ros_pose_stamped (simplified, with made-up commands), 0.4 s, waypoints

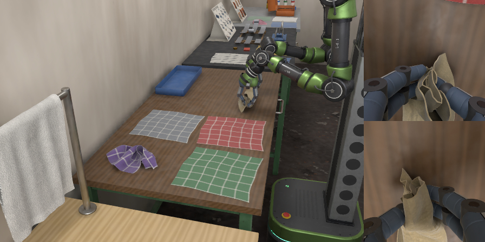R 392 -125 886, -3 0 -100, -100 1 3, 2, tips 0 -11 146, 12 8 148, -12 10 147. L 396 97 885, -3 0 -100, 100 -1 -3, 0, tips 0 10 144, 12 -6 146, -12 -7 147. Base. Camera 252 1702 1585, 26 -86 -45, -96 -28 -3
right_pose: {position: {x: 0.3922, y: -0.1251, z: 0.8858}, orientation: {x: 0.702, y: -0.712, z: -0.012, w: 0.012}}
right_gripper: {position: 0.0024}
right_thumb: {thumb_x: 0.0000, thumb_y: -0.0109, thumb_z: 0.1457}
right_index: {index_x: 0.0115, index_y: 0.0075, index_z: 0.1476}
right_middle: {middle_x: -0.0115, middle_y: 0.0098, middle_z: 0.1470}
left_pose: {position: {x: 0.3955, y: 0.0975, z: 0.8854}, orientation: {x: -0.711, y: -0.703, z: 0.011, w: 0.013}}
left_gripper: {position: 0.0000}
left_thumb: {thumb_x: 0.0000, thumb_y: 0.0103, thumb_z: 0.1442}
left_index: {index_x: 0.0115, index_y: -0.0057, index_z: 0.1459}
left_middle: {middle_x: -0.0115, middle_y: -0.0072, middle_z: 0.1469}
base: {forward: 0.0000, left: 0.0000, turn_left: 0.000}

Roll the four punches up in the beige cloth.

right_pose: {position: {x: 0.4130, y: -0.1249, z: 0.9204}, orientation: {x: 0.699, y: -0.708, z: -0.073, w: 0.070}}
right_gripper: {position: 0.0000}
right_thumb: {thumb_x: 0.0000, thumb_y: 0.0201, thumb_z: 0.1263}
right_index: {index_x: 0.0115, index_y: -0.0184, index_z: 0.1330}
right_middle: {middle_x: -0.0115, middle_y: -0.0157, middle_z: 0.1335}
left_pose: {position: {x: 0.4152, y: 0.0974, z: 0.9191}, orientation: {x: -0.708, y: -0.700, z: 0.069, w: 0.071}}
left_thumb: {thumb_x: 0.0000, thumb_y: -0.0177, thumb_z: 0.1267}
left_index: {index_x: 0.0115, index_y: 0.0166, index_z: 0.1332}
left_middle: {middle_x: -0.0115, middle_y: 0.0166, middle_z: 0.1327}
base: {forward: 0.0000, left: 0.0002, turn_left: 0.000}
